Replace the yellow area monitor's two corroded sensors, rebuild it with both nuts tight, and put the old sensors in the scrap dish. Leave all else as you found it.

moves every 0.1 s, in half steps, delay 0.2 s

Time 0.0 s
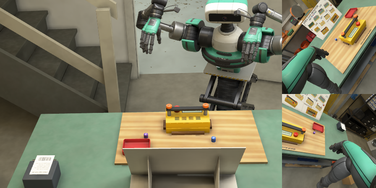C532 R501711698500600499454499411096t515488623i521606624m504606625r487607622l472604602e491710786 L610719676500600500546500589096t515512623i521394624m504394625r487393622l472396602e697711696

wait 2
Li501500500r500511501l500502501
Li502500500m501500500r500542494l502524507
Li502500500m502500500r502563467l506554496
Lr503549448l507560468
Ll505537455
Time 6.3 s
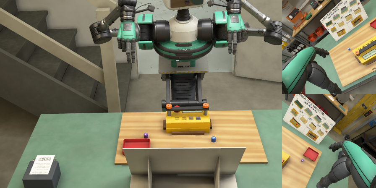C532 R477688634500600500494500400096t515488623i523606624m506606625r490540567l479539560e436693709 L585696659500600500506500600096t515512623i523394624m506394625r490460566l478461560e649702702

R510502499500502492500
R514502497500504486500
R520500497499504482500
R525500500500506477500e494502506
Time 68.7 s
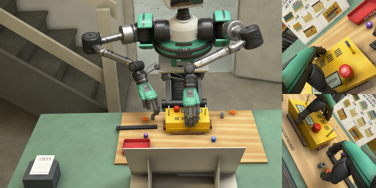C532 R494771650500600500545500411057t515511624i524583626m507583626r490541563l479540556e420714728 L536773634500600500505500600096t515523617i521386620m504388622r488388619l472395601e615697683

Rl500500502 Lt500489504i500507503m500502500r500503501
Rr500499501 Lt500479507i500511504m500504500r500504501
Rl501500501 Lt500474507i500514504m500507501
Lt499477505m500509501r500506502
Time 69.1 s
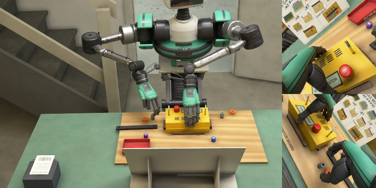C532 R494771650500600500545500411059t515510624i524583626m507584625r490541566l478539559e420714728 L536773634500600500505500600096t515521618i521387620m504389623r488389619l472396602e615697683

Li499515505
Lt499479505
hold
L501500499
L501484499
L500464500e501478504
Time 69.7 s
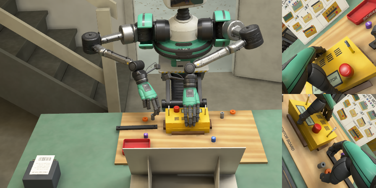C532 R494771651500600500545500411059t515510624i524583626m507584625r490540566l479539559e420714728 L536772634500600501506499600096t515519620i521387620m504388622r487388619l472396602e615697683

L500444500t498480505i500515505r501507502e504472510
R499498501e500496500 L500436500e506470511
L500434500
R500494500 L499432501
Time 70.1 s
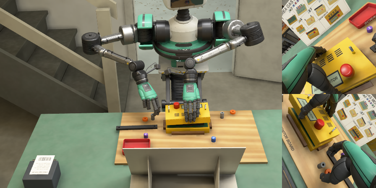C532 R494771650500600500545500411059t515510624i524583626m507584625r490540566l479539559e419715727 L536763634500600500505500600096t515520619i521387620m504388622r488389619l472396602e616693685

R501482501 L499436501
R500456500 L503436500
R500422500 L530446496e527478519
R507398499500502500500 L565462492e553488526
